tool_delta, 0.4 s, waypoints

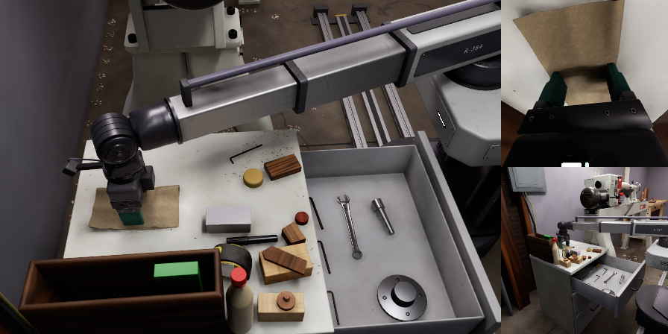R -224 748 521, -1 100 -1, -7 0 100, 67. Base. Camera 1383, 0 77 63, 100 0 0

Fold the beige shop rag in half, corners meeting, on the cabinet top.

R500500478500500500501 B500500500
